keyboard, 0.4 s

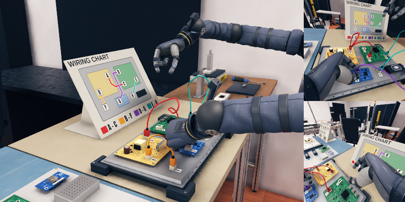R 44 195 967, -10 79 -60, -99 -9 5, 17, tips 15 24 125, 15 69 126, 7 43 74, -10 40 66, -21 40 59. L 100 349 717, 32 73 60, 90 -4 -43, 4, tips 16 -33 124, 16 -58 126, 7 -45 63, -10 -43 56, -22 -42 51. Camera 425, 0 31 95, 100 0 0

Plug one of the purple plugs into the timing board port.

L> d1 f4 i1 e2 j2 x4
